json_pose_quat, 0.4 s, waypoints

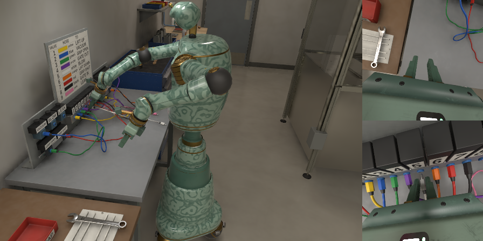R 620 0 106, 50 1 -86, 3 -100 1, 16. L 257 481 203, 50 0 -87, 0 -100 0, 26. Base. Camera -81 1394 827, 10 -88 -47, -99 -14 5
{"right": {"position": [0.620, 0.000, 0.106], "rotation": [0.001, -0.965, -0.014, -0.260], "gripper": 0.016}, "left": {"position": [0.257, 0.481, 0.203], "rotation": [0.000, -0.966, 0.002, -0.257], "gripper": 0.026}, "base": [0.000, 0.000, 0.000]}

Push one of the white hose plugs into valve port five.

{"right": {"position": [0.630, 0.000, 0.107], "rotation": [0.001, -0.965, -0.015, -0.261], "gripper": 0.000}, "left": {"position": [0.256, 0.482, 0.204], "rotation": [0.003, -0.966, 0.003, -0.258]}}
